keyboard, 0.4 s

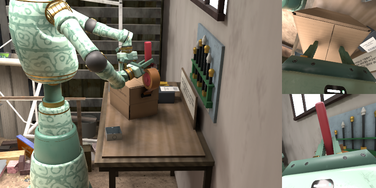R 58 540 1776, 79 -38 48, 47 -11 -88, 22. L -59 674 1961, 10 98 -19, 89 0 45, 69. Base. Camera 1693, 1 38 92, 100 -2 0

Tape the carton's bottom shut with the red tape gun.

R> a1 r14 w2 x22
